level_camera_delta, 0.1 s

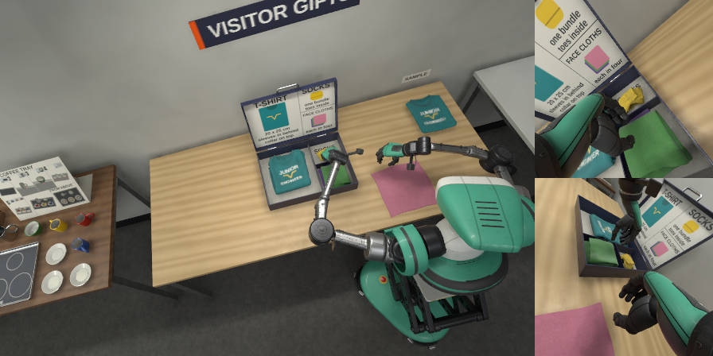R 356 1331 746, -8 100 4, -89 -9 45, 29, tips 15 25 124, 21 68 125, 4 69 125, -12 69 121, -28 70 109. L 118 1339 772, 1 100 -6, 21 -6 -98, 31, tips 15 -24 124, 21 -70 125, 4 -70 125, -13 -70 122, -28 -71 109. Base. Camera 2270, -14 87 47, 99 16 0

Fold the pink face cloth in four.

R500500500500500500501t500500500i500500500m501501499r500500500l500500500 L501497496504501500500t500500500i500500499m500500500l499501500 B500500500
